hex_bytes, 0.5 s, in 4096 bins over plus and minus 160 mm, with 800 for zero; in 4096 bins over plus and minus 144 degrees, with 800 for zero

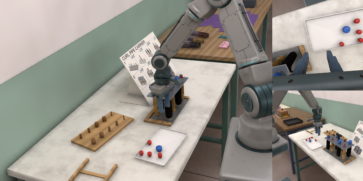R 47 757 1287, 0 100 1, -59 0 -81, 43. Base. Camera 906, -5 46 89, 99 10 0

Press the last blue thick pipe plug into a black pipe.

98ACDBAF68008008009B5800800800
